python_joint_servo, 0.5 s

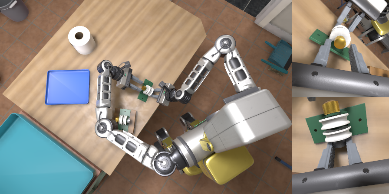R joints 94 13 -108 127 -142 68 91, 363 75 27, 53 42 -74, 62 -79 0, 24. L joints 75 32 -74 65 -49 108 -79, 425 125 75, -66 -52 -54, -73 61 31, 37. Torso joints 415. Base. Camera 189 229 1026, 17 -10 -98, -51 -86 0
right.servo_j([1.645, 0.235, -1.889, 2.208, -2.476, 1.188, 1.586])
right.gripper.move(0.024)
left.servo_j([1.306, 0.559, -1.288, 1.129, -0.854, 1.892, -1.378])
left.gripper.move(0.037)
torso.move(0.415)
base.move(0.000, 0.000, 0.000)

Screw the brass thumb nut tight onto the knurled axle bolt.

right.servo_j([1.703, 0.321, -1.919, 2.170, -2.343, 0.947, 1.309])
right.gripper.move(0.000)
left.servo_j([1.365, 0.519, -1.309, 0.979, -0.847, 1.977, -1.438])
torso.move(0.418)
